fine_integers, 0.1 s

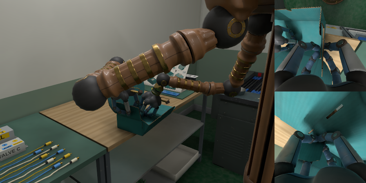R 668 -126 17, 46 10 -88, -8 99 7, 4, tips 0 -20 172, 11 -11 169, -1 4 174, -9 -5 178. L 607 92 135, 2 -27 -96, -77 61 -19, 20, tips 0 23 175, 15 1 172, -1 -16 172, -20 3 173. Base. Camera -147 939 642, 59 -73 -33, -78 -63 -1
66760,-12556,1689,-855,26573,1237,416,0,-1957,17195,1089,-1127,16867,-77,419,17423,-947,-513,17784,60699,9244,13471,12810,-27378,3930,2004,0,2334,17496,1536,93,17185,-73,-1631,17188,-2022,301,17298,0,0,0

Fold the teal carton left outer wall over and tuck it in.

66619,-12159,221,-856,26578,1560,0,0,-1005,16717,31,16,16245,-20,-2026,15583,2255,-27,15331,60639,9686,14891,12402,-26496,6191,1923,0,2318,17400,1546,103,17182,-74,-1601,17185,-1845,315,17209,0,8,3
